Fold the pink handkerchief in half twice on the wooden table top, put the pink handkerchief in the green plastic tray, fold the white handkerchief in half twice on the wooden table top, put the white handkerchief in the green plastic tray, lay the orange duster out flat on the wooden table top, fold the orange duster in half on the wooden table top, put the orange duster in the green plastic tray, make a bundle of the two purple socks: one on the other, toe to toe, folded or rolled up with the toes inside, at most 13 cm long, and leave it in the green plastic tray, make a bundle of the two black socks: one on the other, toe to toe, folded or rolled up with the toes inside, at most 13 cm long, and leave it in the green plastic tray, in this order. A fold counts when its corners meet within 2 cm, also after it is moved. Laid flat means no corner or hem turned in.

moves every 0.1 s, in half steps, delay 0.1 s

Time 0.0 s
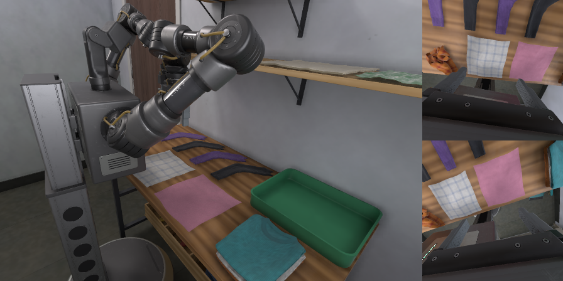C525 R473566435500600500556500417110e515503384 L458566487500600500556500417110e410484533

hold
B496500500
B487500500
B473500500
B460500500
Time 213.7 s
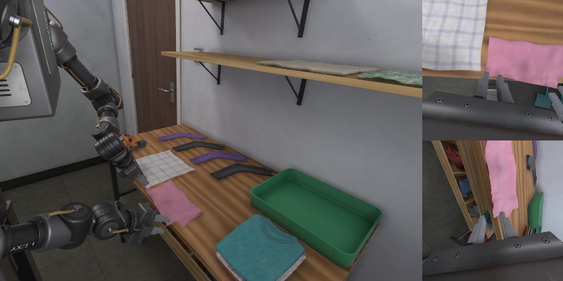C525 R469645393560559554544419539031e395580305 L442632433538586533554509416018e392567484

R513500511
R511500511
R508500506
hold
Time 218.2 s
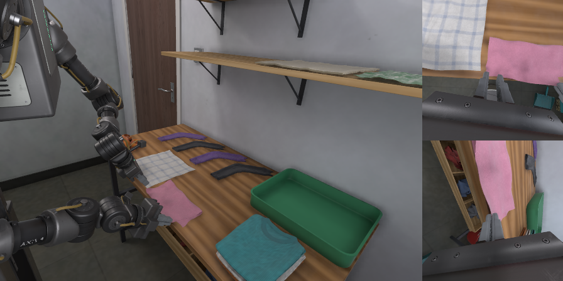C525 R472643395559561553545421541002e397581307 L442632433538586533554509416018e392567484

R504484498496500506500
R506482500494500506500
R506480500494500506500
R508478501494500506500
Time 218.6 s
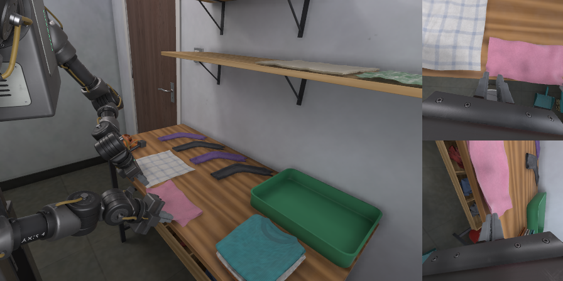C525 R473639394557565551548424543002e397581307 L442632433538586533554509416018e392567484

R510478501496502506500
R514478505496502506500
R516478507494500508500
R519476509494500508500
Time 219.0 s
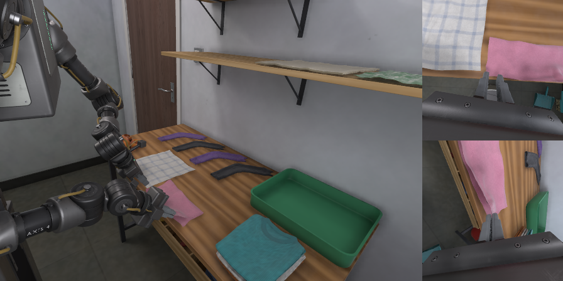C525 R475635395554569548552427546002e398581309 L442631433538586533554509416018e392567484

R523476512494500508500
R527478514494500508500
R527480514494500508500e520508535
R527484516494500508500
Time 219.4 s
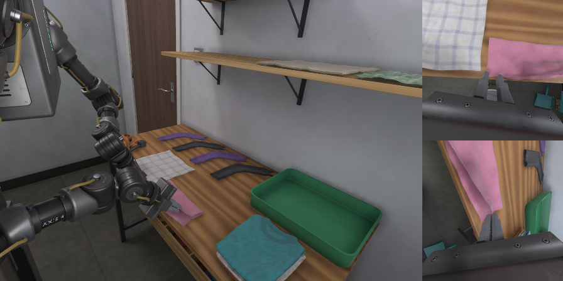C525 R480630397550574545555433549002e401583314 L442632433538586533554509416018e392567484

R525488516494500508500
R525492514494500508500
R525492512494500506500
R523494512494500506500
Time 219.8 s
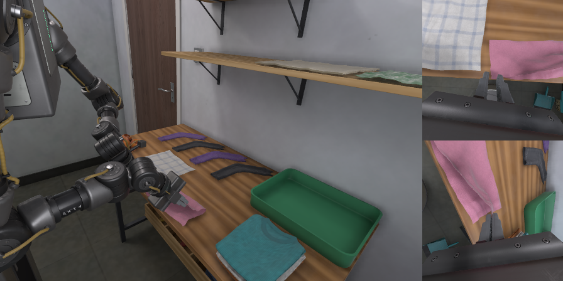C525 R485628400547578541559438552002e406584321 L442632433538586533554509416018e392567484

R521494513494500506500
R519496513496500506500
R519496511496500506500
R517498511496500506500
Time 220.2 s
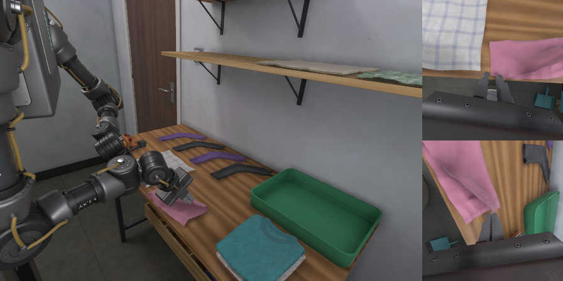C525 R489627403544581539561442554002e412585326 L442632433538586533554509416018e392567484

R517496511
R513498509498500504500
R516498507496500504500
R514500507496500504500
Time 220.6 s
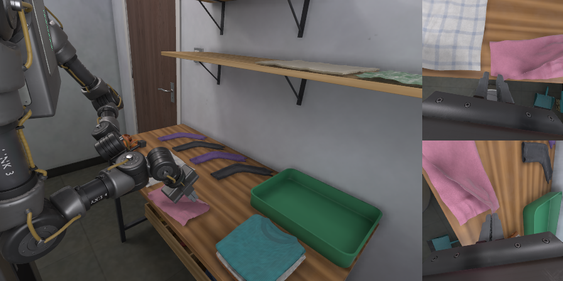C525 R493626405541583537562445555002e417586329 L442632433538586533554509416018e392567484

R512500507
R506500504
hold
hold
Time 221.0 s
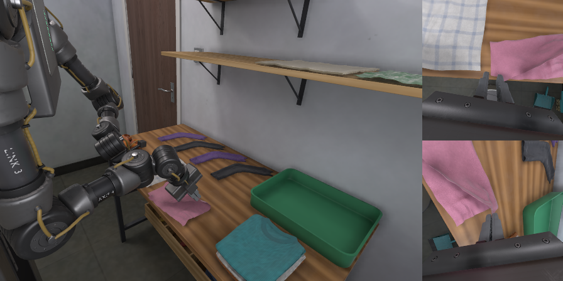C525 R495626406540584536563446556002e420586331 L442632433538586533554509416018e392567484

R500500500
hold
L500500498502502502500
L498500498506506502500
L496500496508510503500
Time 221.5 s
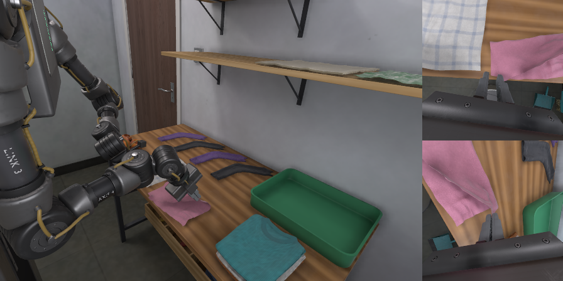C525 R495626406540584536563446556002e420586331 L442632433538586534553509416018e392567484

L496500496510514503500
L498500494510516503503
L496500494512516505500
L496500494512516505500
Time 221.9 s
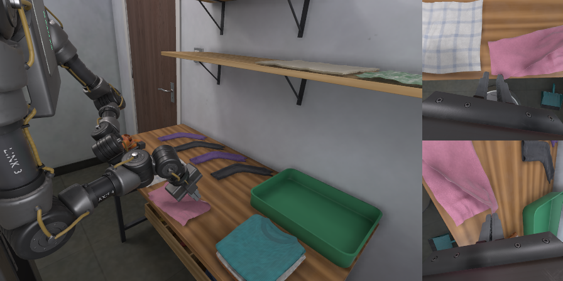C525 R495626406540584536563446556002e420586331 L441632432539585536546516412018e396566483

L494500494514518505500
L497500492516522505500
L495500490518524507500
L495500492518524507500
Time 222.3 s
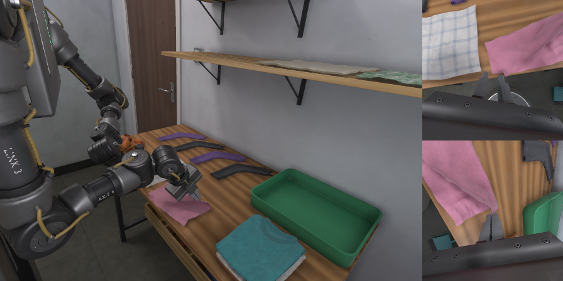C525 R494626406540584536563446556002e420586331 L441632430541583538533525409021e399566482

L495500490520526507500
L497500490520528507503
L497502488522530507500
L495502488522530507504
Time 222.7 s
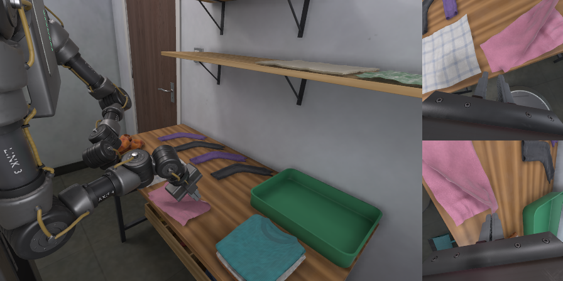C525 R495626406540584536563446556002e420586331 L440632428545579541515539409021e403565479

R500500500500500502500 L495502488524530508500
L497504488525528510500
L497506488527526510500
L497510488527524510500
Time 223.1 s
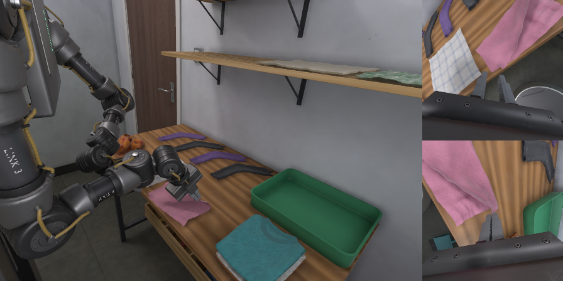C525 R494626406540585536563447556002e420586332 L439632426549575544494554416025e407565475

L499512488525524510500
L499514488523522510503
L499514488523522510500
L499514488522520507504
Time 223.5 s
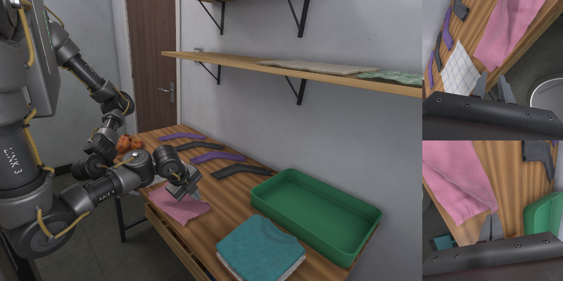C525 R495626406540585536563447556002e420586332 L439635424552570549476567430025e409567468

L499514490520518507500
L501514492518516505500
L501514492516516505500
L501512492514514505500
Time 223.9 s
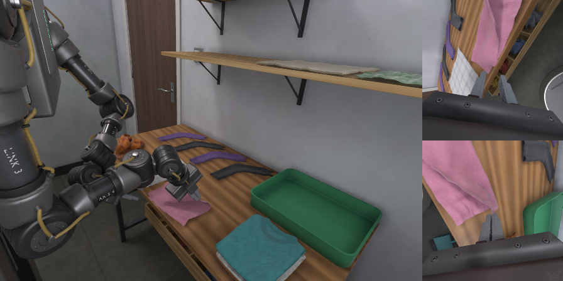C525 R495626406540585536563447556002e420586332 L439638421556565552464575445029e410568462

L500512494514512507500
L500510494512512505500
L500510494512512505500
L500508494508508503500
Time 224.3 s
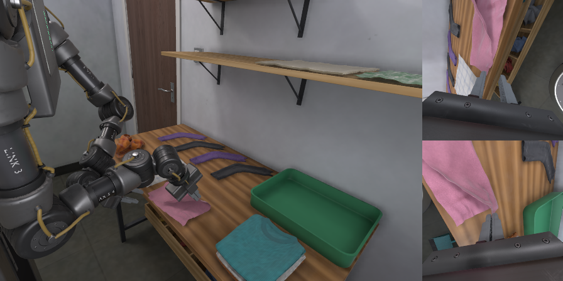C525 R495626406540585536563447556002e420586332 L439640420558562552457578455029e411569459

hold
hold
L500498500500500500500
hold
L500500502500500500504
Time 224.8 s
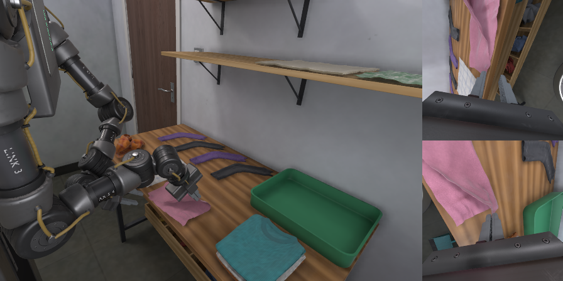C525 R495626406540585536563447556002e420586332 L439641419559561552454579459029e411569457

L504502502
L506504502500500500507
L510504503
L512506505500500500504
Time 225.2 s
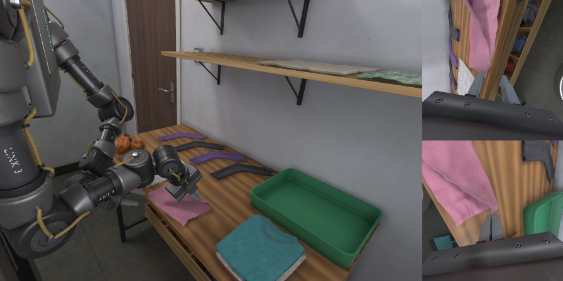C525 R495626406540585536563447556002e420586332 L440641420559561552454579459036e411569458

L516506507
L517504509
L517502511
L517500515
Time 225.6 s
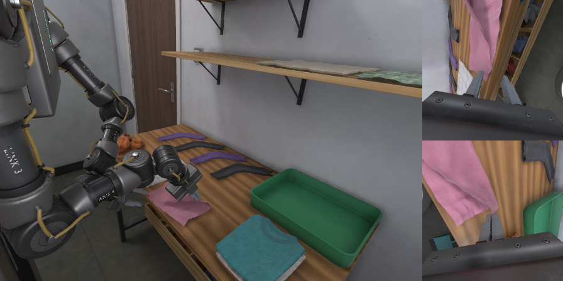C525 R495626406540585536563447556002e420586332 L443642421559561552454579459040e412568458

L517500515
L515500515
L513500513
L511500511
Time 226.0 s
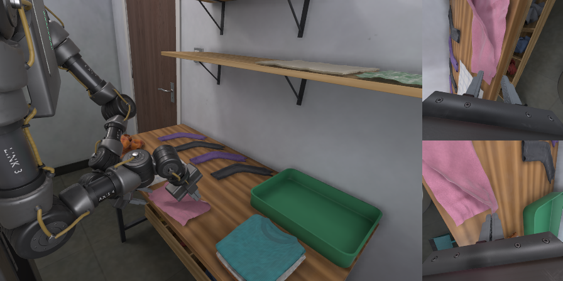C525 R495626406540585536563447556002e420586332 L446643424559561552454579459040e413567460

L509500509
L507500508
hold
L502500502
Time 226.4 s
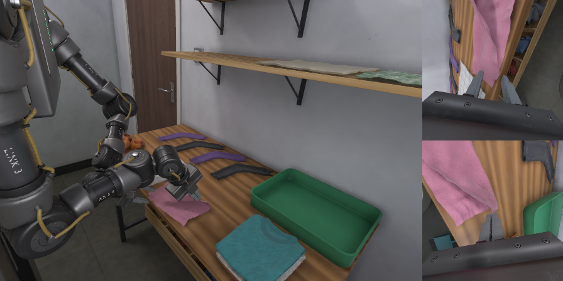C525 R495626406540585536563447556002e420586332 L448643426559561552454579459040e414566461

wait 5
L498498498
hold
hold
hold
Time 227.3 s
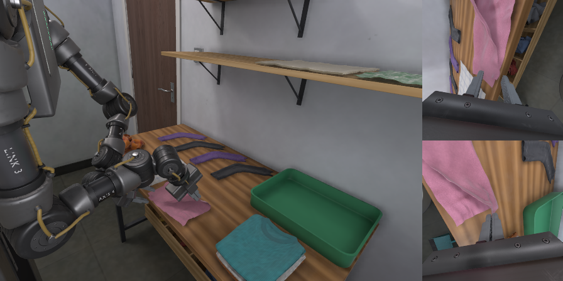C525 R495626406540585536563447556002e420586332 L448642426559561552454579459040e414566461

L500500502500500500495
hold
hold
hold
L500500498500500500494
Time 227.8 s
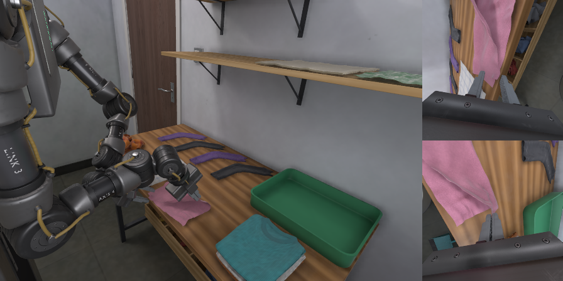C525 R495626406540585536563447556002e420586332 L448642426559561552454579459035e414566461

hold
L500500500500500500494
hold
L500500500500500500495
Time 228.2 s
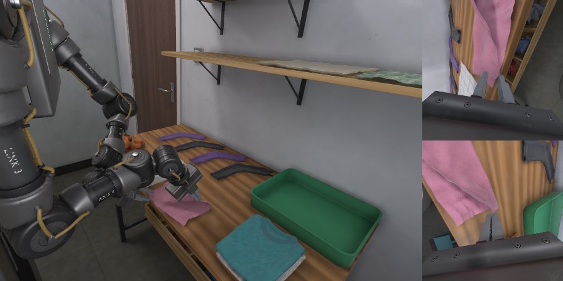C525 R495626406540585536563447556002e420586332 L448642426559561552454579459023e414566461

hold
L500500500500500500494
hold
L500500500500500500496
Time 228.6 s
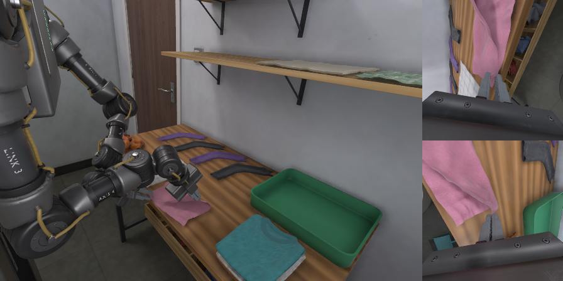C525 R495626406540585536563447556002e420586332 L448642426559561552454579459012e414566461

hold
L500500500500500500495
hold
hold
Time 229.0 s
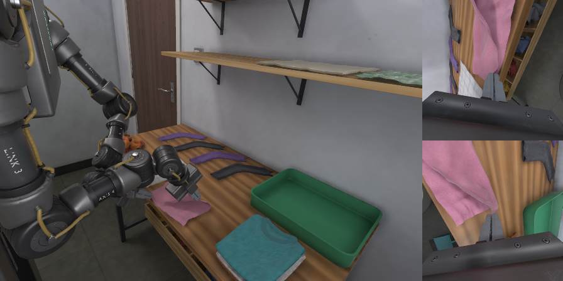C525 R495626406540585536563447556002e420586332 L448642426559561552454579459001e414566461

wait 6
L500494502498500502500
L500488502498500504500
L502484504496500506500
L500484504496500506500
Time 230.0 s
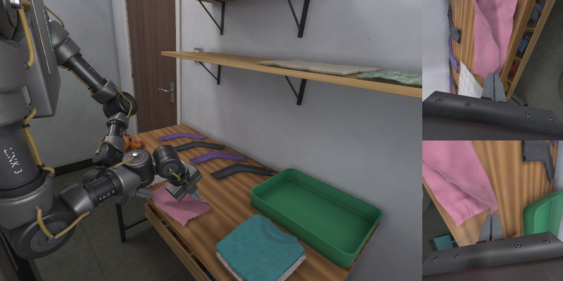C525 R495626406540585536563447556002e420586332 L448641426558563552453578458001e414566463

L502482506496500506500
L502480506494500506500
L503478508494500508500
L503478510494500508500
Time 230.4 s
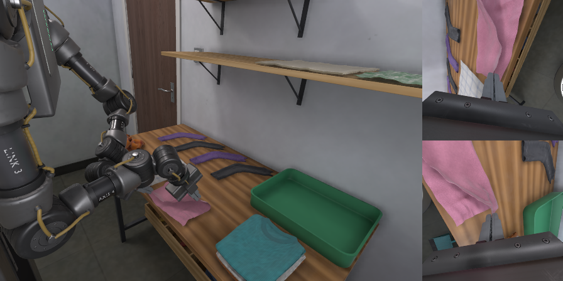C525 R495626406540585536563447556002e420586332 L448637428555567549450574455001e412565468

L505478514494500508500
L509476519492500507500
L511476523491500509500
L512478525491500509500
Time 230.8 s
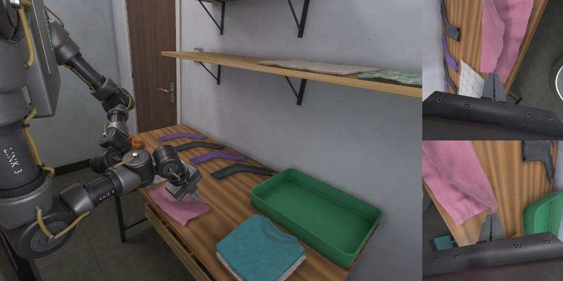C525 R495626406540585536563447556002e420586332 L449632431551573545445568451001e407565475

L514480525493500510500
L514482525494500508500
L516484525494500508500
L515486523494500506500
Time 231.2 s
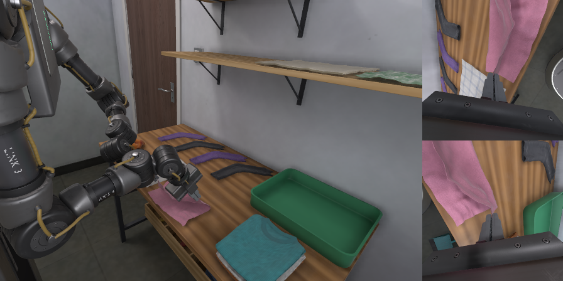C525 R494626406540585536563447556002e420586332 L452629436546579541441562448001e399566481

L515488523494500506500
L515492521496500504500
L515494519496500504500
L513494519496502504500
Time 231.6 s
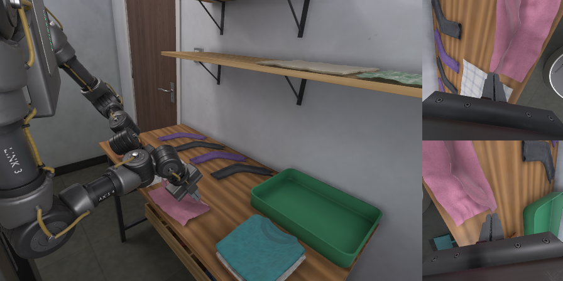C525 R494626406540585536563447556002e420586332 L455626440543582538439557446001e392568483

L511494517
L511496515498500502500
L509498513498500504500
L507498512
